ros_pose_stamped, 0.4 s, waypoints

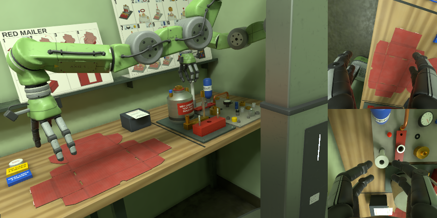R 560 47 168, 0 0 -100, -98 -19 0, 41, tips 19 -29 147, 18 29 147, -18 28 146, -18 -29 147. L 73 763 179, 0 0 -100, 92 40 0, 126, tips 18 74 147, 18 -74 147, -18 -74 147, -18 74 147. Base. Camera -633 701 458, 88 -35 -31, -41 -91 -12
right_pose: {position: {x: 0.5602, y: 0.0474, z: 0.1681}, orientation: {x: -0.772, y: 0.636, z: 0.002, w: 0.000}}
right_gripper: {position: 0.0413}
right_thumb: {thumb_x: 0.0186, thumb_y: -0.0287, thumb_z: 0.1469}
right_index: {index_x: 0.0184, index_y: 0.0285, index_z: 0.1468}
right_middle: {middle_x: -0.0184, middle_y: 0.0284, middle_z: 0.1464}
right_ring: {ring_x: -0.0184, ring_y: -0.0285, ring_z: 0.1466}
left_pose: {position: {x: 0.0732, y: 0.7635, z: 0.1793}, orientation: {x: 0.549, y: 0.836, z: -0.001, w: 0.000}}
left_gripper: {position: 0.1261}
left_thumb: {thumb_x: 0.0184, thumb_y: 0.0740, thumb_z: 0.1466}
left_index: {index_x: 0.0184, index_y: -0.0741, index_z: 0.1465}
left_middle: {middle_x: -0.0184, middle_y: -0.0741, middle_z: 0.1465}
left_ring: {ring_x: -0.0184, ring_y: 0.0741, ring_z: 0.1465}
base: {forward: 0.0000, left: 0.0000, turn_left: 0.000}

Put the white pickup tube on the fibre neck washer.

right_pose: {position: {x: 0.5604, y: 0.0480, z: 0.1563}, orientation: {x: -0.772, y: 0.636, z: 0.002, w: 0.001}}
right_thumb: {thumb_x: 0.0187, thumb_y: -0.0284, thumb_z: 0.1470}
right_index: {index_x: 0.0184, index_y: 0.0281, index_z: 0.1468}
right_middle: {middle_x: -0.0184, middle_y: 0.0280, middle_z: 0.1463}
right_ring: {ring_x: -0.0184, ring_y: -0.0295, ring_z: 0.1470}
left_pose: {position: {x: 0.0734, y: 0.7634, z: 0.1794}, orientation: {x: 0.549, y: 0.836, z: -0.001, w: 0.001}}
